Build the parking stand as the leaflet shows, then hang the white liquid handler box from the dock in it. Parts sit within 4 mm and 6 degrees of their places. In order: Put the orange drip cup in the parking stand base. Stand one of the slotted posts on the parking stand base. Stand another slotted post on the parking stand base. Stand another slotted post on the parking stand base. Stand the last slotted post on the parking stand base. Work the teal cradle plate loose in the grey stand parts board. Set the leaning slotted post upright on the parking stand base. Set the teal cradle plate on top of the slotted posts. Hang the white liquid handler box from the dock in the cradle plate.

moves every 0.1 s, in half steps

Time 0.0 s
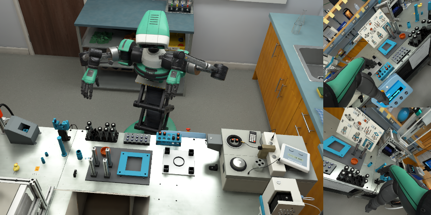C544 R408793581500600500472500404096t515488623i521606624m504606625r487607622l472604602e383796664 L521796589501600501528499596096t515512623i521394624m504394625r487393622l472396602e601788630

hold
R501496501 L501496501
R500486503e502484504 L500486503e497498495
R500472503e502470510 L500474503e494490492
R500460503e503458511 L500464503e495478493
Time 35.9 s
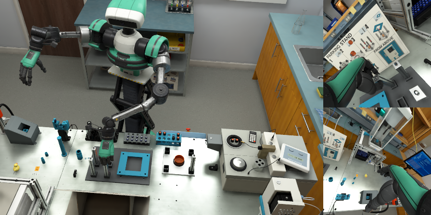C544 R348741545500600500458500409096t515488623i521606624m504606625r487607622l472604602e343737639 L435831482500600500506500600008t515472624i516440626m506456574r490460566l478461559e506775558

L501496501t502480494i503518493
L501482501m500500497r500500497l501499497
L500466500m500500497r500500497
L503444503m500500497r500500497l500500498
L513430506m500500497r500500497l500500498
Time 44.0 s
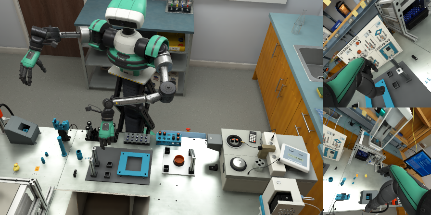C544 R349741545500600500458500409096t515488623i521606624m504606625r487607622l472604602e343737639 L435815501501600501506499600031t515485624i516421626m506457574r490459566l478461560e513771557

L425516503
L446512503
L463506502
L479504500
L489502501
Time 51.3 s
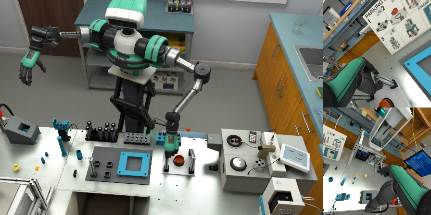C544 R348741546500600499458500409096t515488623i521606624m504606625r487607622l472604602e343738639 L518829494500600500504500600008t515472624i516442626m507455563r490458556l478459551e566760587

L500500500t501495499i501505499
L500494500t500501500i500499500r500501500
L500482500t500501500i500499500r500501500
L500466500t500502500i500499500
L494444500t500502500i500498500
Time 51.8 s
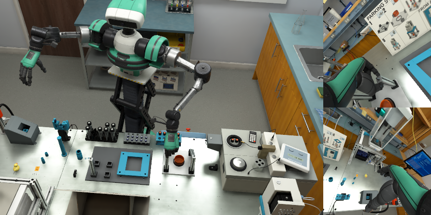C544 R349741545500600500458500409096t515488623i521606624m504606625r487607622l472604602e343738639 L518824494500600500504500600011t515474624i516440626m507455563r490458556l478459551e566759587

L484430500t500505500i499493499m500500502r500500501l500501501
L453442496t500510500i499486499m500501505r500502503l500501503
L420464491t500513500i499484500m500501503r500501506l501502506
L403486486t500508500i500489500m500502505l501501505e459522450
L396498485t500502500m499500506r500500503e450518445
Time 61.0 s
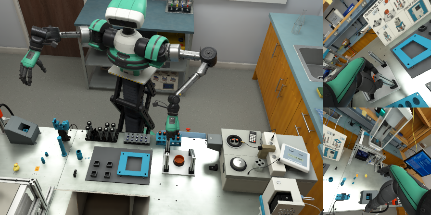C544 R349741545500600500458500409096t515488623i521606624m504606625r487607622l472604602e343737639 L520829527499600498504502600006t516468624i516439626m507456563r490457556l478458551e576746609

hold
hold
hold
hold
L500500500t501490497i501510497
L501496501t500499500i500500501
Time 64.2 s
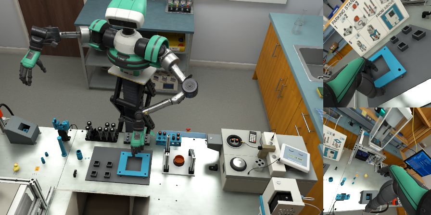C544 R349741546500600500458500409096t515488623i521606624m504606625r487607622l472604602e343738639 L472853518500600500506500600033t515486625i516420626m506456574r490460566l478461559e549777574

L503532500i500505500
L501536499499500499500t499496500i499506500
L500530500t499496500i499506500
L499522501t500496500i500506500
Lt500495500i500507500
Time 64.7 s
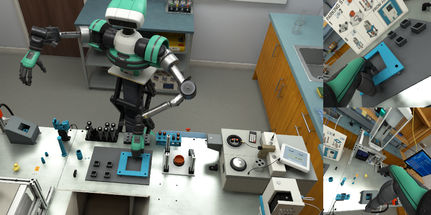C544 R348741545500600500458500409096t515488623i521606624m504606625r487607622l472604602e343738639 L473861518500600500506500600022t515480625i515429626m506456574r490460566l478461559e547780574

L501502501t500495500i500507500
Lt500495500i500507500
Lt500494499i500502499
Li501508498
Lt501488497i502516495m500500498r500500497l501499498
Lt502481494i504523492m500500497
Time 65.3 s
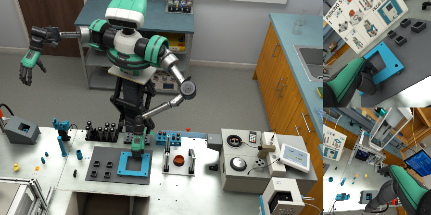C544 R348741545500600500458500409096t515488623i521606624m504606625r487607622l472604602e343738639 L473862518500600500506500600015t515475625i515434626m506456574r490460565l479461559e547780574

Lt502479494i504523492m500500497r500500497l501500497
Li503521493m500500497r500500497l500500498
Lm500500497r500500497l500500498
L500496500m500500497r500500497l500499498
L500484500m500500497r500500497l501499498
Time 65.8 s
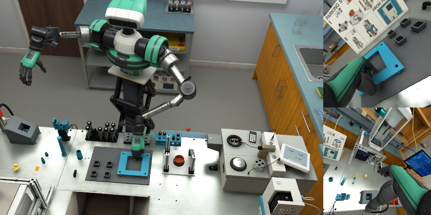C544 R349741545500600500458500409096t515488623i521606624m504606625r487607622l472604602e343738639 L473862518500600500506500600014t515475624i515435626m506456569r490460561l479460555e548780574

L500470500
L503454500m500500497r500499497l500499498
L504438501
L510420504496500502500m500500497l500499498
L513406506493500502500
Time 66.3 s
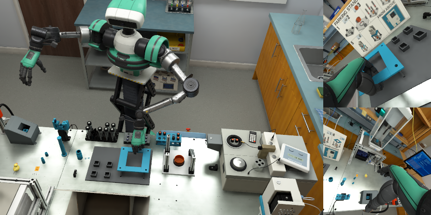C544 R348741545500600500458500409096t515488623i521606624m504606625r487607622l472604602e343738639 L473851519500600499506501600014t515475624i515435626m506456565r490459557l479459552e552775575

L517396507492500500500m500499498r500499499
L519392509493500499500e532454518
L522390509493500499500e532452521
L529394507492500500500r499499499e536454529
L554416508
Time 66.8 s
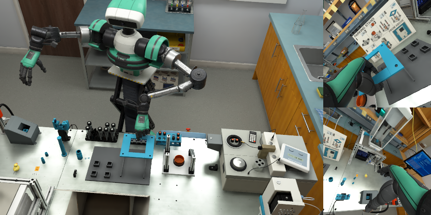C544 R348741545500600500458500409096t515488623i521606624m504606625r487607622l472604602e343738639 L480820520500600491506509599014t515474624i515435626m507455562r490458556l479458551e561763581

L581442511497500500500
L601470510
L610490509
L612500509
L611500510
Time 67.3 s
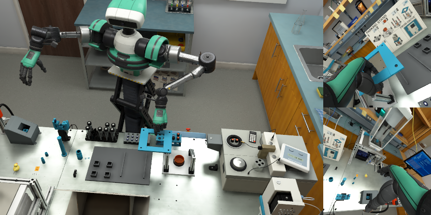C544 R349741546500600500458500409096t515488623i521606624m504606625r487607622l472604602e343738639 L503813522500599490506510599014t515474624i515435626m507455562r490458556l478458551e574748603

L610502509e519456587
L607500509e512464580
L595500507
L580500507499500499500
L560508505
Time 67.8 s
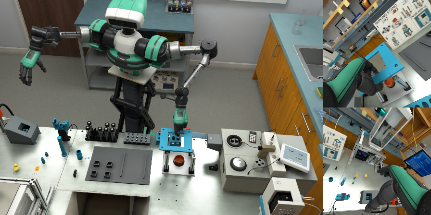C544 R349741546500600500458500409096t515488623i521606624m504606625r487607622l472604602e343738639 L530813525499599490506510599014t515474624i515435626m507455562r490458556l478458551e577738622

L543514503
L523518501
L507518501
L500512500
L500506500
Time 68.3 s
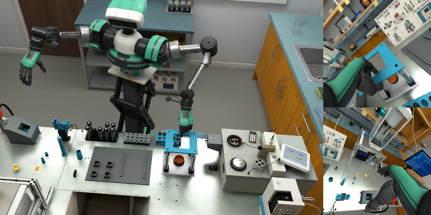C544 R349741545500600500458500409096t515488623i521606624m504606625r487607622l472604602e343738639 L538818525500599490506510599014t515474624i515435626m507455562r490458556l478458551e577737623

hold
hold
hold
L500504503
L499510504
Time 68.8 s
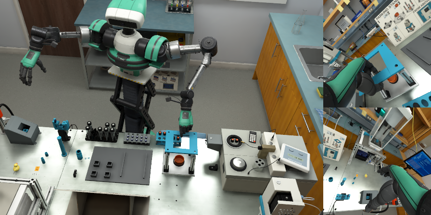C544 R349741545500600500458500409096t515488623i521606624m504606625r487607622l472604602e343738639 L538818525500599490506510599014t515474624i515435626m507455562r490458556l478458551e577738623

L497512503
L499514501
L500514500500500500500
L500512500
L500508500503500500500
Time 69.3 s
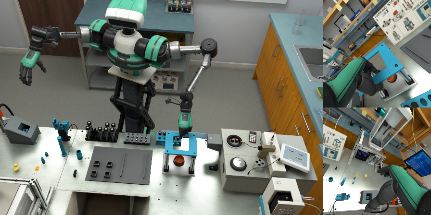C544 R349741545500600500458500409096t515488623i521606624m504606625r487607622l472604602e343738639 L537823526500600490506510599014t515474624i515435626m507455562r490458556l478458551e577739621

L500504500
hold
L499500501500500500500
hold
hold
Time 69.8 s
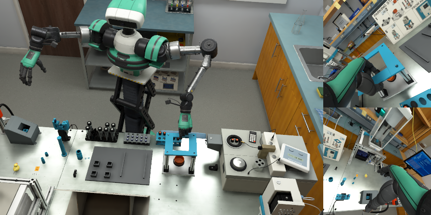C544 R349741545500600500458500409096t515488623i521606624m504606625r487607622l472604602e343738639 L537824526500600492506508599014t515474624i515435626m507455562r490458556l478458551e577739620

L500486500
L500476500
L501474501499500501500
L501480501498500506500
L501488501499500507500
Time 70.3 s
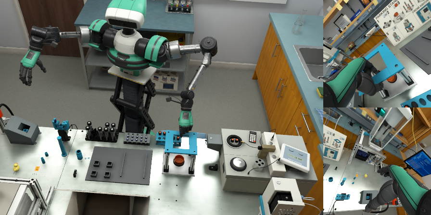C544 R348741546500600500458500409096t515488623i521606624m504606625r487607622l472604602e343738639 L537819526497600491506509599014t515474624i515435626m507455562r490458556l478458551e576737622

L503496500499500507500
hold
L500500500499500504500
hold
hold
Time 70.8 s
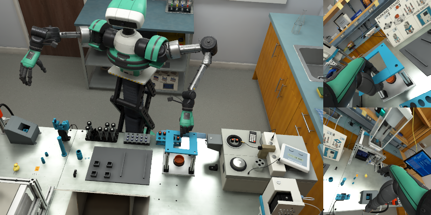C544 R349741545500600500458500409096t515488623i521606624m504606625r487607622l472604602e343738639 L538819526494599491505509599014t515474624i515435626m507455562r490458556l478458551e576737623

hold
L500498500498500496500
L500500500
L497500500498500496500
L497500500498500496500
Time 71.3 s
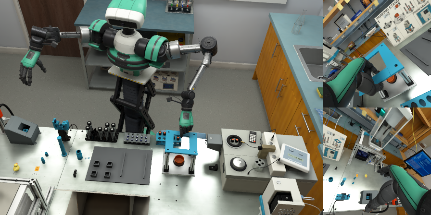C544 R349741545500600500458500409096t515488623i521606624m504606625r487607622l472604602e343738639 L537819526497599490506510599014t515474624i515435626m507455562r490458556l478458551e576737623

L497502500498500493500
L499502501498500493500
L499502501498500496500
L500504500498500496500
L500510500500500497500
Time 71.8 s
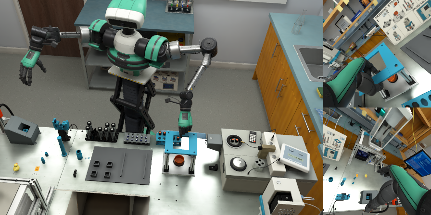C544 R349741546500600500458500409096t515488623i521606624m504606625r487607622l472604602e343738639 L537821526502599490506510599014t515474624i515435626m507455562r490458556l478458551e577738622

L500514500
L499512499503500500500
L499508499
L500502500501500499500
hold
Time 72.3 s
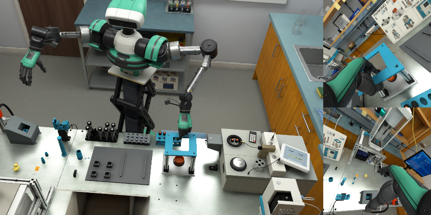C544 R349741545500600500458500409096t515488623i521606624m504606625r487607622l472604602e343738639 L537823525502600492506508599014t515474624i515435626m507455562r490458556l478458551e577739620

hold
hold
L499490501
L499480501
L501474501
L501476501499500501500
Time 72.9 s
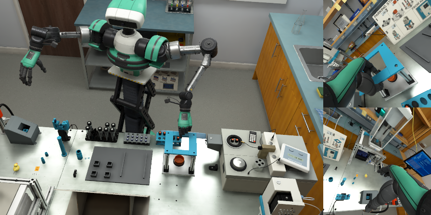C544 R349741545500600500458500409096t515488623i521606624m504606625r487607622l472604602e343738639 L537820526502600492506508599014t515474624i515435626m507455562r490458556l478458551e577738621

L500484500498500506500
L501494501499500507500
L503500500499500507500
L503502500498500506500
hold
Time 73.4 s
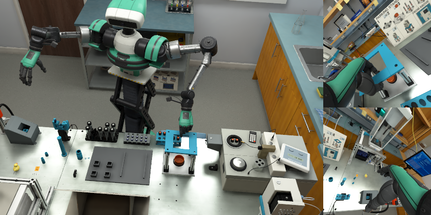C544 R349741545500600500458500409096t515488623i521606624m504606625r487607622l472604602e343738639 L537819526497600491506509599014t515474624i515435626m507455562r490458556l478458551e576737623

L500498500499500501500
hold
hold
hold
L500500500499500499500
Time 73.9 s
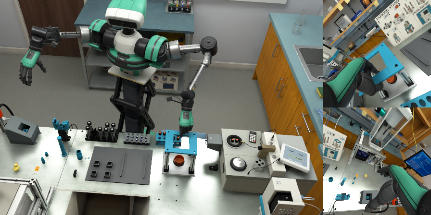C544 R349741545500600500458500409096t515488623i521606624m504606625r487607622l472604602e343738639 L537819526496599490506510599014t515474624i515435626m507455562r490458556l478458551e576737623

L500502500498500496500
L500506500
L499508501498502496500
L501512501
L501514501501500499500
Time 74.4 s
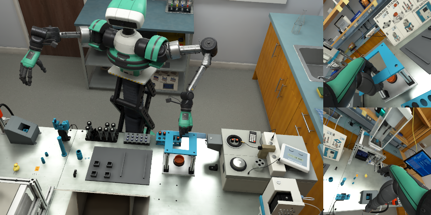C544 R349741545500600500458500409096t515488623i521606624m504606625r487607622l472604602e343738639 L537821526499599490507510599014t515474624i515435626m507455562r490458556l478458551e577738622

L500512500
L497506500503500500500
L500502500
hold
hold
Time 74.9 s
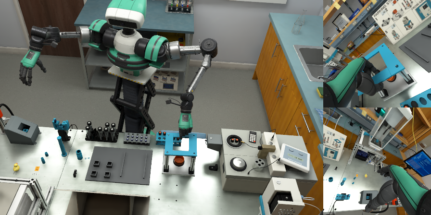C544 R349741545500600500458500409096t515488623i521606624m504606625r487607622l472604602e343738639 L538823525499600492507508599014t515474624i515435626m507455562r490458556l478458551e577739620

hold
L499502501501500501500
L499506499503500500500
L499508499503500500500
L500506500503500500500
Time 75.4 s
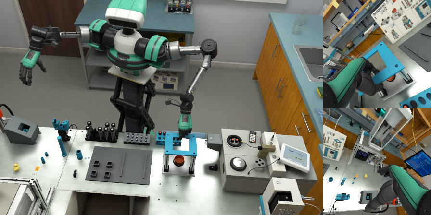C544 R349741546500600500458500409096t515488623i521606624m504606625r487607622l472604602e343738639 L537825525499600494507506600015t515475624i515435626m507455562r490458556l478458551e577739619

L500504500
L500502500
hold
hold
L500490500
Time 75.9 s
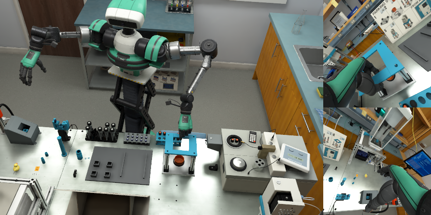C544 R349741546500600500458500409096t515488623i521606624m504606625r487607622l472604602e343738639 L537825525499600494507506600014t515475624i515435626m507455562r490458556l478458551e576739619

L499480501e500500508
L499474501
L500474500
L501480499501500501500
L501486499504500501500
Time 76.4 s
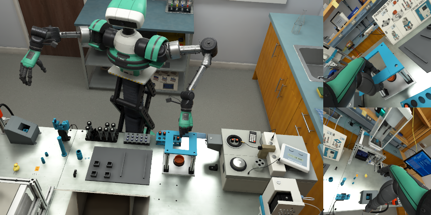C544 R349741546500600500458500409096t515488623i521606624m504606625r487607622l472604602e343737639 L537819525499600495507505600015t515475624i515435626m507455562r490458556l478458551e576738621

L501494499506500500500
L499496499506500500500
L500498500
hold
hold
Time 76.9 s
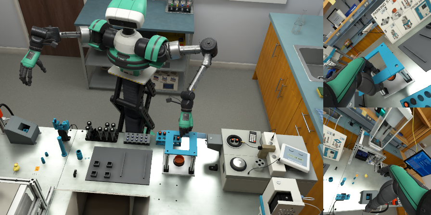C544 R349741545500600500458500409096t515488623i521606624m504606625r487607622l472604602e343738639 L538819525499600499507501600015t515475624i515435626m507455562r490458556l478458551e576737620

L500496500500500500500
hold
hold
hold
L499496501497500500500
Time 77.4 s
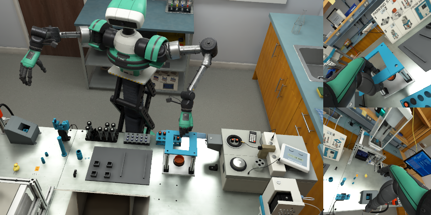C544 R349741545500600500458500409096t515488623i521606624m504606625r487607622l472604602e343737639 L538819525499600499507501600015t515475624i515435626m507455562r490458556l478458551e576737620

L500492503494500500500
L500494503491500498500
L500500503491500498500
L500502503493500499500
L499502501493500499500
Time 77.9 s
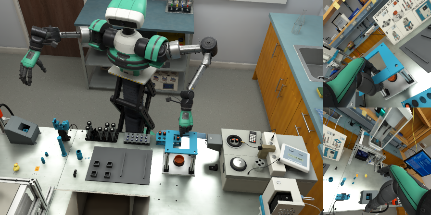C544 R349741546500600500458500409096t515488623i521606624m504606625r487607622l472604602e343737639 L538819526500600493507507600015t515475624i515435626m507455562r490458556l478458551e576737622

hold
L500500500497500500500
hold
L501498501
hold
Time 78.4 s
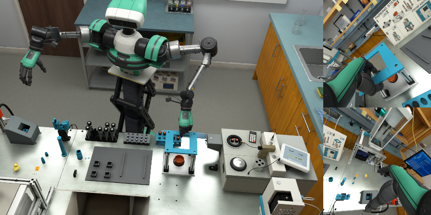C544 R349741545500600500458500409096t515488623i521606624m504606625r487607622l472604602e343737639 L538819526500600491507509599015t515475624i515435626m507455562r490458556l478458551e577738622

hold
L501506501
L501512501497498500500
L500514500
L499514501500500500500
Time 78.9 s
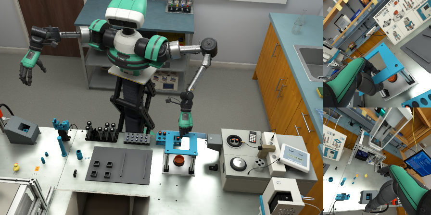C544 R349741545500600500458500409096t515488623i521606624m504606625r487607622l472604602e343738639 L538821526500600490506510599015t515475624i515435626m507455562r490458556l478458551e577739622

L500510500503500500500
L500506500503500500500
L500502500
hold
L499498501500500500500
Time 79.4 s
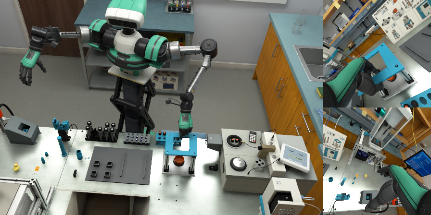C544 R349741545500600500458500409096t515488623i521606624m504606625r487607622l472604602e343737639 L538823526500600492506507600015t515475624i515435626m507455562r490458556l478458551e577739620

hold
L500498500
hold
L500488500
L499478501
L500476503499500501500
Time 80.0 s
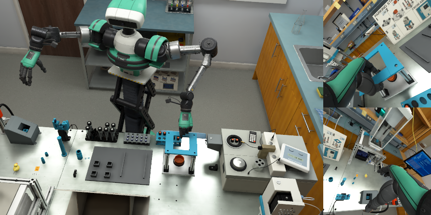C544 R349741545500600500458500409096t515488623i521606624m504606625r487607622l472604602e343737639 L538821526500600493506507600015t515475624i515435626m507455562r490458556l478458551e577738621

L501480501497500503500
L500486500499500504500
L501494499499500504500
L503500500499500504500
hold
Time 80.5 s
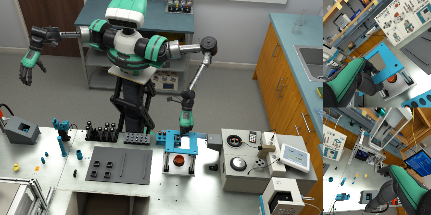C544 R349741545500600500458500409096t515488623i521606624m504606625r487607622l472604602e343737639 L538819526497600492506508599015t515475624i515435626m507455562r490458556l478458551e576737623

L500498500499500501500
L499498501
hold
hold
hold
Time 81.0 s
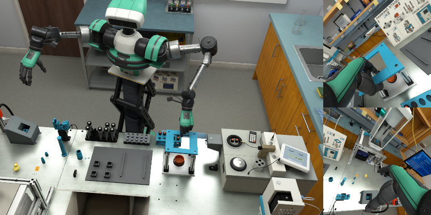C544 R349741546500600500458500409096t515488623i521606624m504606625r487607622l472604602e343737639 L538819526496600492506509599015t515475624i515435626m507455562r490458556l478458551e576737623

L500500500499500499500t501480494i504522492r500499500
L499504499498500496500
L497506500497500495500
L499508501498500496500
L499512501500500497500
